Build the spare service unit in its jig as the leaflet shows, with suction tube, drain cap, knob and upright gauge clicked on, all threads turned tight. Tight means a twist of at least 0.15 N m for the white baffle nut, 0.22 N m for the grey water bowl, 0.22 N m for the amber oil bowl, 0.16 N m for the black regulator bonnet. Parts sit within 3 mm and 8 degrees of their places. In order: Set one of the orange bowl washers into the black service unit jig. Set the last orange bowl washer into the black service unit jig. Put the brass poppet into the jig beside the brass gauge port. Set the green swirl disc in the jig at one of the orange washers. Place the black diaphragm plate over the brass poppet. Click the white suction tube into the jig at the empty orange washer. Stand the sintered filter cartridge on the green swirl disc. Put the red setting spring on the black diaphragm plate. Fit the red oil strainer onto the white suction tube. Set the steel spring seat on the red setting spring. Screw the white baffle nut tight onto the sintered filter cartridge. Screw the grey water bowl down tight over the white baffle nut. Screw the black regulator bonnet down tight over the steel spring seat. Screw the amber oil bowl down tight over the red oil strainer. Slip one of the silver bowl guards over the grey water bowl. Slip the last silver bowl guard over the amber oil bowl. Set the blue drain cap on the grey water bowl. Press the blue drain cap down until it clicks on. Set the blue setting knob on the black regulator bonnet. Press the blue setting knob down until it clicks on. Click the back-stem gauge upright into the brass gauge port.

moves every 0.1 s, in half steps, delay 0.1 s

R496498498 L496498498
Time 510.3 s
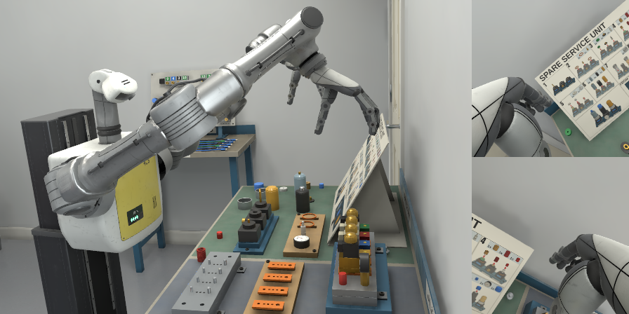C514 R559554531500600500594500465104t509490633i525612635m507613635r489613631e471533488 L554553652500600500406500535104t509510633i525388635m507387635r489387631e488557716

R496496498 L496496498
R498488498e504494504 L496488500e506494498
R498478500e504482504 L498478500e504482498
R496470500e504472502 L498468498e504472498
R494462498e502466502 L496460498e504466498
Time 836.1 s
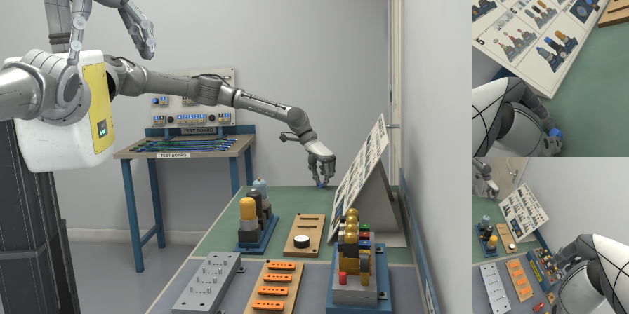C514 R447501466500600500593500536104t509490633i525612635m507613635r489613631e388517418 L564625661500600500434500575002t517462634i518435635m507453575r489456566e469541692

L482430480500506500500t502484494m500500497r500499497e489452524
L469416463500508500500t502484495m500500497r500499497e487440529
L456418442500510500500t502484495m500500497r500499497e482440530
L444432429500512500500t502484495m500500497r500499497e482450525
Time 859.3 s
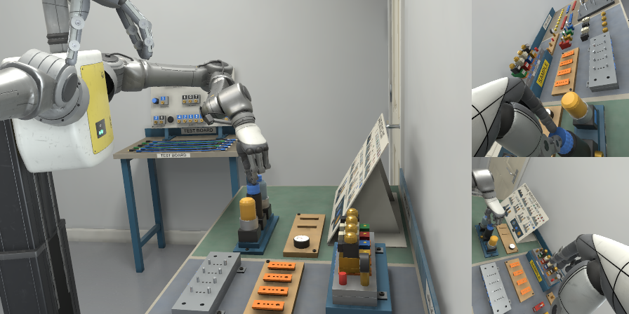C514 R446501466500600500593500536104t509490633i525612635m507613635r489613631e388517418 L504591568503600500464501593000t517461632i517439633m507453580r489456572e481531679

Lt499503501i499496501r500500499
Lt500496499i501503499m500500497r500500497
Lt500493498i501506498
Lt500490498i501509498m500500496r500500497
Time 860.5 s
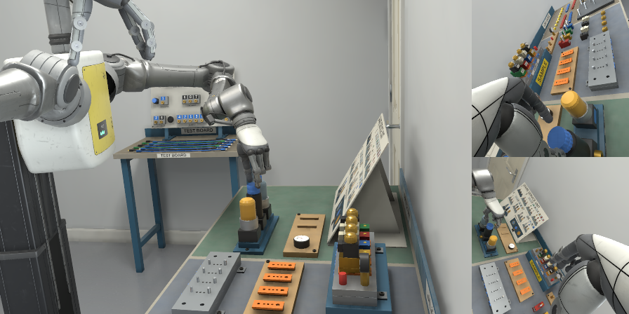C514 R447501466500600500593500536104t509490633i525612635m507613635r489613631e388517418 L504592569502600500464501593029t513480634i516419635m507453580r489456571e481531679

L497508503i500504500
L497508501
L498506499
L497506501t500499500
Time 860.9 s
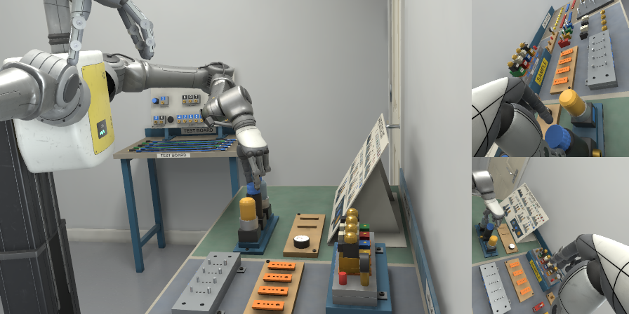C514 R447501466500600500593500536104t509490633i525612635m507613635r489613631e388517418 L504594568502600500464501593024t514477634i516421635m507453580r489456571e481532679

L497504503
hold
hold
L499500502
hold
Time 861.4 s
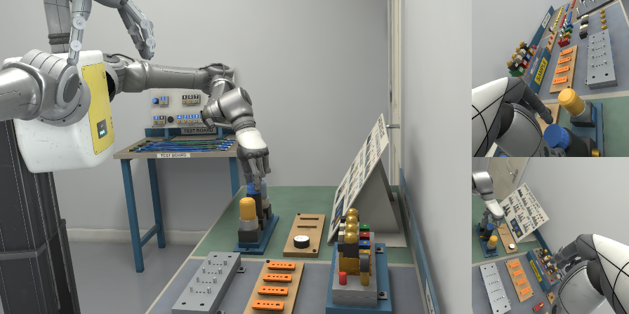C514 R447501466500600500593500536104t509490633i525612635m507613635r489613631e388517418 L504594569502600500464501593024t514477634i516421635m507453580r489456571e480533679

Lt501497500i500503500
Lt501495500i500505500
Li500505500
Lt500501500i500505500
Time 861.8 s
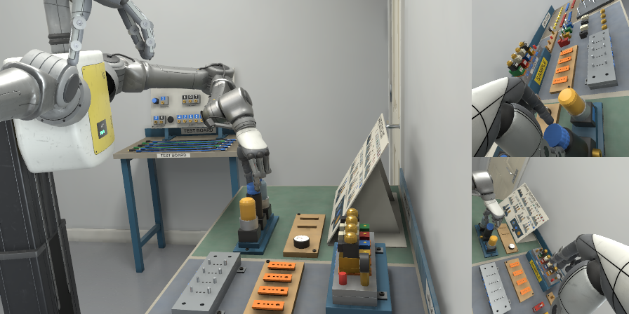C514 R447501466500600500593500536104t509490633i525612635m507613635r489613631e388517418 L504594569502600500464501593020t514474634i517425635m507453580r489456571e480533679

Li500505500
Lt500499500i500501500
Lt501488498i501510497m500500499r500500499
Lt502477494i503520493m500500496r500500497
Lt503471491i504527490
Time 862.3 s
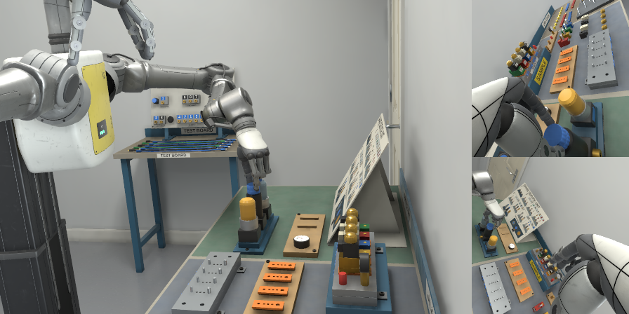C514 R447501466500600500593500536104t509490633i525612635m507613635r489613631e388517418 L504594569502600500464501593016t515473634i517429635m507453579r489456570e480533679

Lt503472491m500500497r500500497
L497496501t503472491m500500497r500500497
L497492501t503472491m500500497r500500497
Lt503472491m500500497r500500497
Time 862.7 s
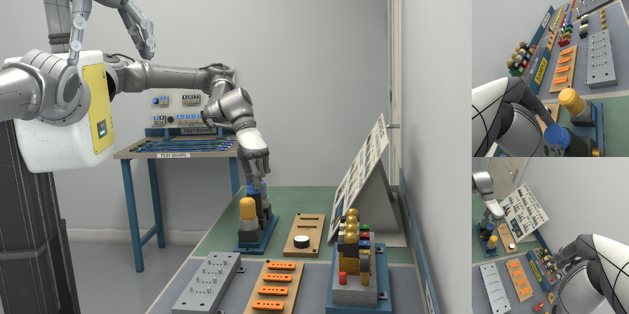C514 R447501466500600500593500536104t509490633i525612635m507613635r489613631e388517418 L504594569502600500464501593016t515472634i517429635m507453574r489456566e480533679

L497492501t502472491m500500497r500499497
Lt503472491m500500497r500499497
Lt503472491m500500497r500499497
Lt502472491m500500497
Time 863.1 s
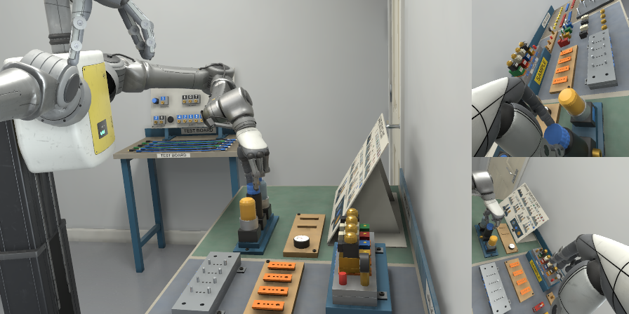C514 R447501466500600500593500536104t509490633i525612635m507613635r489613631e388517418 L504594569502600500464501593016t515473634i517429635m507453570r489455562e480533679

L497494501t501485496i502514496m500500499r500499500
L497496501500498500500t500499500i501500500m500500502r500500502
Lt500501500i500499500
L497498501500498500500r500501501
L499498502500496500500t500500499i499500500
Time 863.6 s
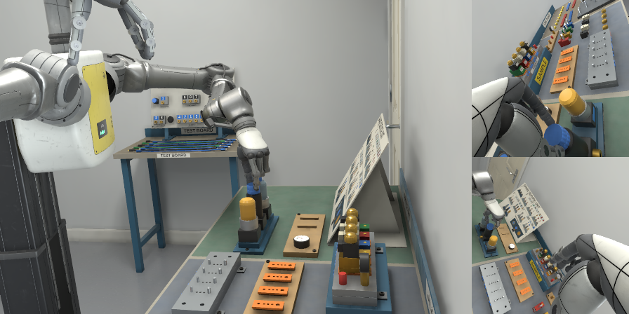C514 R447501466500600500593500536104t509490633i525612635m507613635r489613631e388517418 L504594568502600500463501593019t514475634i517427635m507453571r489455563e481533679

Li500499500
L497498501500498500500t499504500i500495500
L497498503500498500500t499507500i500491500m500500502r500501504
L497490503t499508500i500491500m500500506r500501506
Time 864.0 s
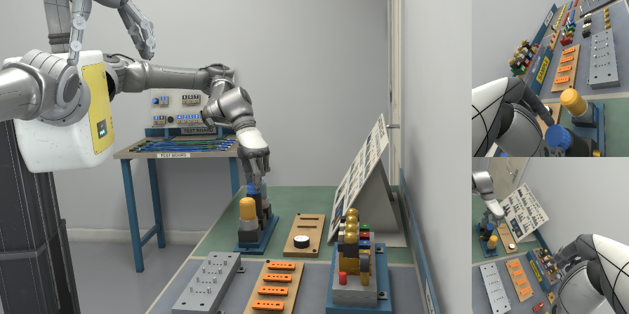C514 R447501466500600500593500536104t509490633i525612635m507613635r489613631e388517418 L504594568502600500461501592023t514477634i517424635m507453571r489456563e480533679

L497476501500498500500t499504500m500500507r500501506
L505464493500500500500t500501500m500500506r500500504
L517462483499502502500e518458481
L535474464499508504500t500499500
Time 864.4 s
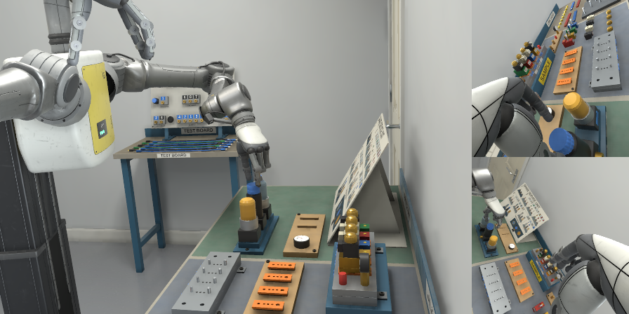C514 R447501466500600500593500536104t509490633i525612635m507613635r489613631e388517418 L505589567501600500461501592032t513483634i517417635m507453579r489457570e482528677

L551494445497512507500r500500501
L563512432496514509500
L566524429496516509500i499500500
L563536432497516507500
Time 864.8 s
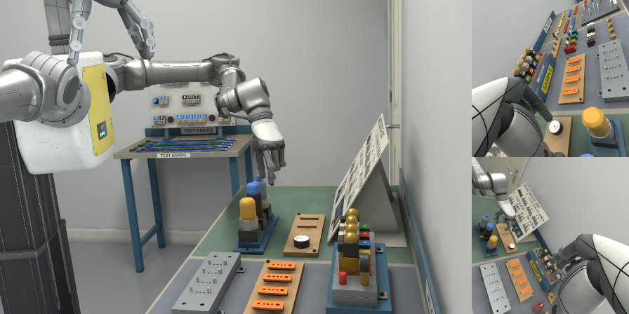C514 R447501466500600500593500536104t509490633i525612635m507613635r489613631e388517418 L519590553494600499471500596031t513482634i517417635m507453580r489457571e490524662

L558550439497516507500
L550566448497516507500
L539578459496516509500
L526580471497514507500
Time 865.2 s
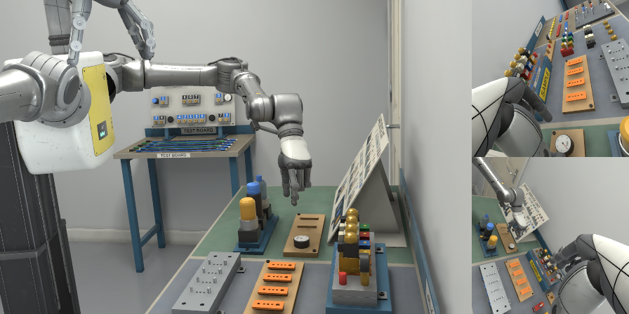C514 R447501466500600500593500536104t509490633i525612635m507613635r489613631e388517418 L528601542488599498481499598031t513482634i516417635m507453580r489457571e494533643

L513572483498510506500
L504556495499508504500
L500538500
L499524502500502500500
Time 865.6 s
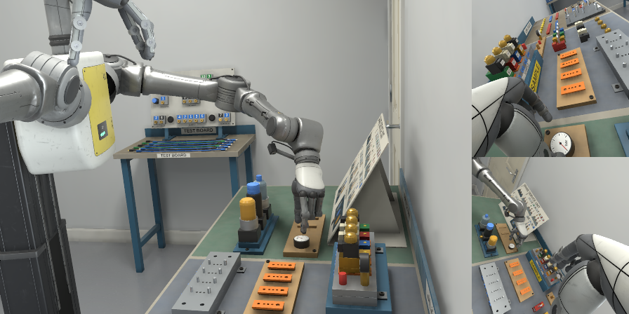C514 R447501466500600500593500536104t509490633i525612635m507613635r489613631e388517418 L531616538482598498489500599031t513482634i516417635m507453580r489457571e493543635

hold
hold
hold
L497498503
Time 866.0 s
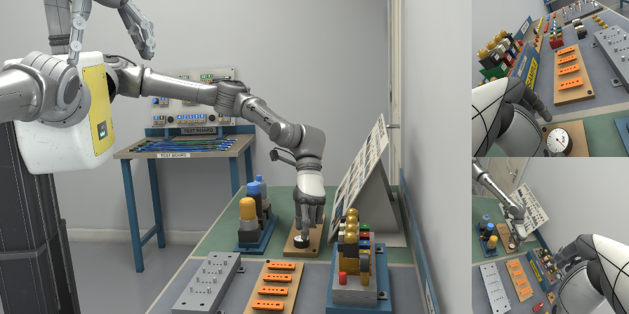C514 R447501466500600500593500536104t509490633i525612635m507613635r489613631e388517418 L532617538482598498489500599031t513482634i516417635m507453580r489457571e492544634

L497500503
L499514504e497504490
L499528504
L499528502
L497522501
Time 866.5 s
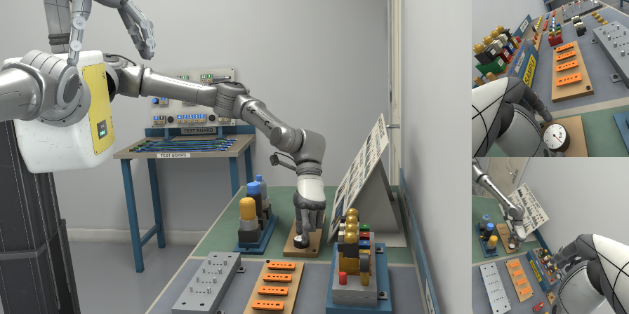C514 R447501466500600500593500536104t509490633i525612635m507613635r489613631e388517418 L532622539482598498489500599031t513482634i516417635m507453580r489457571e492546633

L497510501
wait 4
L497498501t500499500i500502500
Lt501496500i501505500
hold
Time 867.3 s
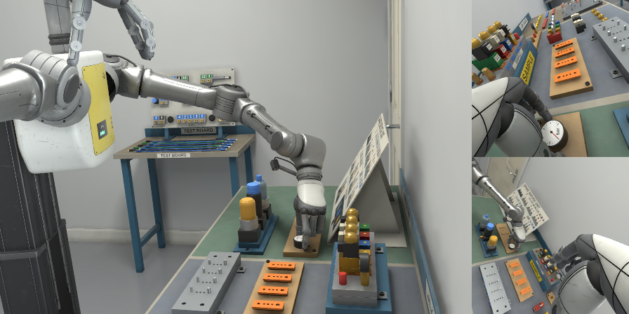C514 R447501466500600500593500536104t509490633i525612635m507613635r489613631e388517418 L532624538482598498489500599030t513482634i516418635m507453580r489457571e491547633

Lt501496500i500505500
Lt501496500i500504500
Li500504500
Lt501496500i500505500
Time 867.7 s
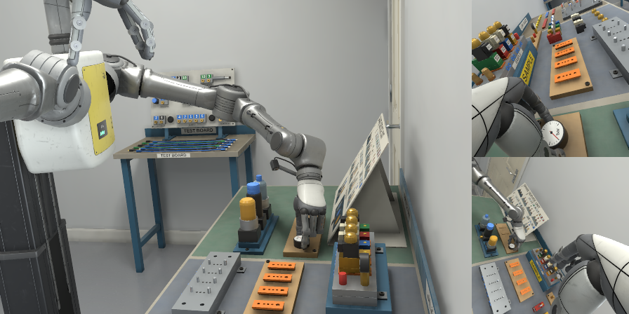C514 R447501466500600500593500536104t509490633i525612635m507613635r489613631e388517418 L532624538482598498489500599023t514477634i516423635m507453580r489457571e491547633

Lt500494499i500507499r500500499
Lt501486497i502514496m500500497r500500497
Lt502479495i503521494
L497494503t502480495i503520494m500500496r500500497
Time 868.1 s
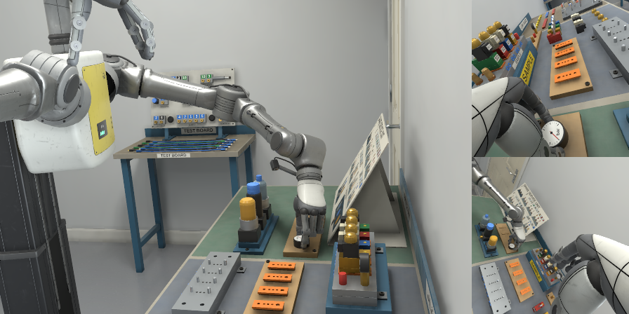C514 R447501466500600500593500536104t509490633i525612635m507613635r489613631e388517418 L532624538482598498489500599020t514475634i517425635m507453577r489457569e491547633

L497474503t501478494i502521494m500500497r500500497
L497452503499500497500t501479494m500500497r500500497
L492434503498500493500t502479495m500500497r500500497
L488424504497500486500t501479495m500500497r500499497e510448534
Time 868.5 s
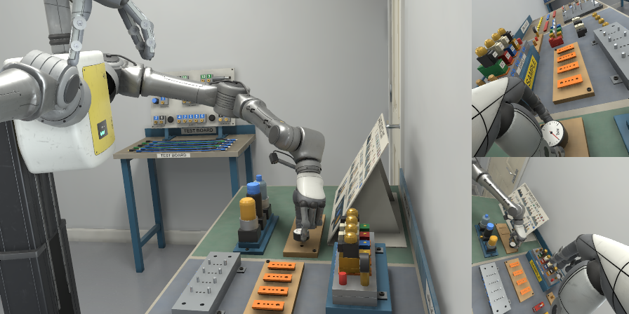C514 R447501466500600500593500536104t509490633i525612635m507613635r489613631e388517418 L531615539485599498489501599020t514475634i516425635m507453573r489457565e493542636

L483418506494500476500t501479495m500500497r500499497
L476414508491500467500t501479494m500500497r500499497
L468414511491502462500t501479494m500500497
L461422513490502464500t501479494m500499498r500499498
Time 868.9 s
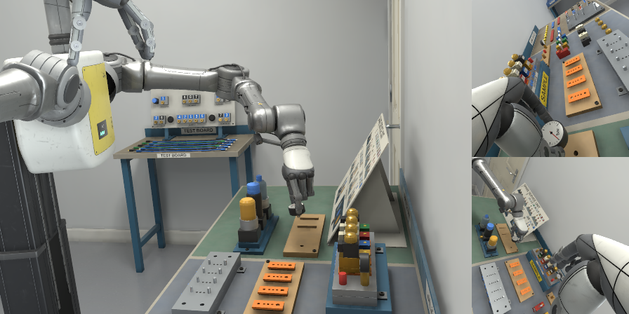C514 R447501466500600500593500536104t509490633i525612635m507613635r489613631e388517418 L528598540507599493490508599020t514475634i516425635m507453569r489455562e493530649

L455434517490500464500t501479495m500499498
L452448520490500464500t501479495r499498499
L448462525488500463500t501479495
L446474529491502462500t501479494
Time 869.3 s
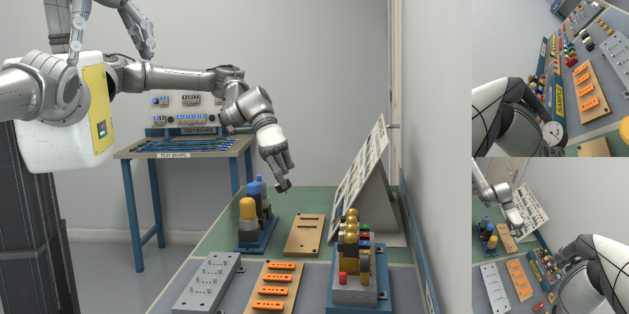C514 R447501466500600500593500536104t509490633i525612635m507613635r489613631e388517418 L519586543533593486494517598021t514475634i516426635m507452568r489453560e488537662

L441484531491500462500t501479494
L438490534491500462500t501479494
L434496537491500462500t501479495
L434502537491500462500t501479495
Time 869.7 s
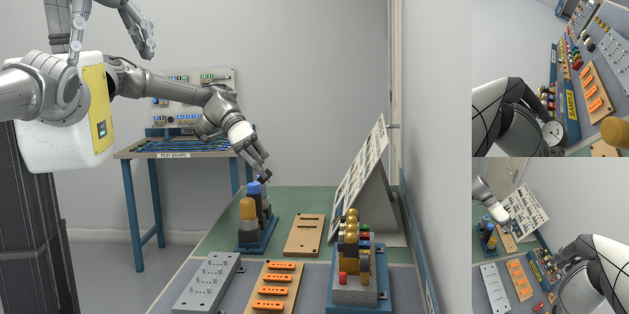C514 R447501466500600500593500536104t509490633i525612635m507613635r489613631e388517418 L507582550557579479500525597020t514475634i516425635m507452568r488453560e478554672

L438510538491500462500t501479495
L439516541491498462500t500479495
L438526545492498460500t500479494
L436536548492500460500t500479494
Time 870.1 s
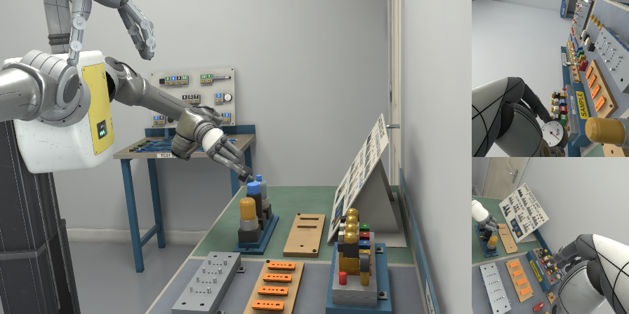C514 R447501466500600500593500536104t509490633i525612635m507613635r489613631e388517418 L495583557577559475508531595021t514475634i516426635m507452568r488453560e461574680

L439546552492500460500t500479494
L444554551491498462500t500479495e336580546
L450560545490498464500t500479495i504521494e323574531
L457564539492500465500t500479495e305574506
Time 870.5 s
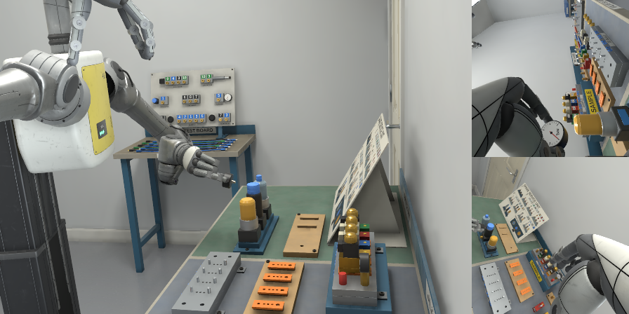C514 R447501466500600500593500536104t509490633i525612635m507613635r489613631e388517418 L484592567590534471516535592021t514475634i516426635m507452568r488453560e428590689

L470572533497500473500t500479495e329556492
L481584527501498485500t500479495e422512507
L491590522501498492500t500479495e516476525
L501590520498500493500t500479494e561466526
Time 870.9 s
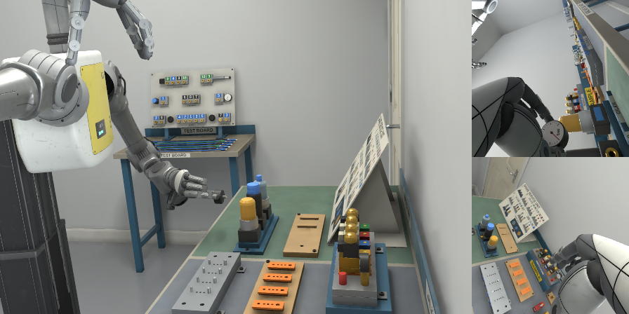C514 R446501466500600500593500536104t509490633i525612635m507613635r489613631e388517418 L478607572594520471521534592021t514475634i517426635m507452568r488453560e410594691

L509584516498502495500t500479494e558478510
L518564509500502496500t500479494e546490496
L525538501t500479495e537498488
L530518494500500500500t500479495
